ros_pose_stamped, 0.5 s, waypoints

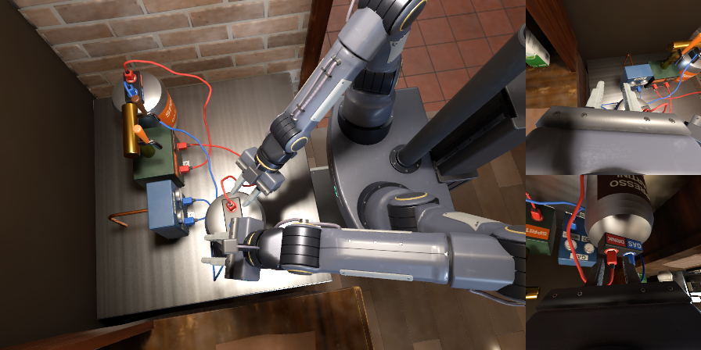R 451 75 267, 57 39 -73, -56 83 0, 34. L 520 214 408, 75 -16 -64, -21 -98 0, 34. Base. Camera 420 304 1142, -3 -30 -95, -99 13 -1
right_pose: {position: {x: 0.4509, y: 0.0749, z: 0.2667}, orientation: {x: -0.275, y: 0.888, z: 0.109, w: 0.353}}
right_gripper: {position: 0.0337}
left_pose: {position: {x: 0.5203, y: 0.2137, z: 0.4085}, orientation: {x: 0.900, y: -0.096, z: 0.422, w: 0.045}}
left_gripper: {position: 0.0337}
base: {forward: 0.0000, left: 0.0000, turn_left: 0.000}

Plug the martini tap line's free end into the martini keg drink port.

right_pose: {position: {x: 0.3839, y: 0.0715, z: 0.3027}, orientation: {x: -0.278, y: 0.888, z: 0.102, w: 0.351}}
left_pose: {position: {x: 0.5200, y: 0.2139, z: 0.4085}, orientation: {x: 0.900, y: -0.096, z: 0.422, w: 0.045}}
